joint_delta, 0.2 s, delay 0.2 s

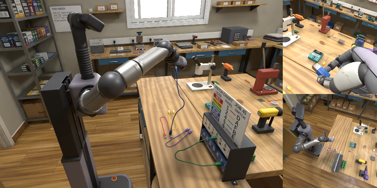R joints 146 45 60 98 123 50 -123, 514 -43 422, -2 58 -82, 100 3 0, 4, tips 15 28 104, 13 51 105, 6 38 53, -8 36 47. Torso joints 835. Base. Camera 251 -867 737, 8 88 -47, 99 -11 -4

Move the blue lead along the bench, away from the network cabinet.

R495402513493487460587496t501508497i501492498m500500500r500499500 B500500500
